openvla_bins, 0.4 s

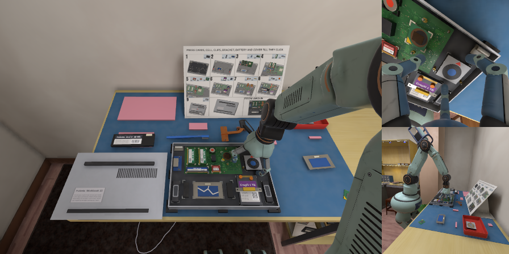R 212 121 679, -7 61 79, 100 4 6, 88, tips 0 -52 147, 45 26 147, -46 25 146. Base. Head 0 52. Camera 648, 0 -62 -79

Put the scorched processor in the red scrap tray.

128 119 117 126 137 121 159 128 128 128 128 128 128 129 129 128 128 128 128 128 128
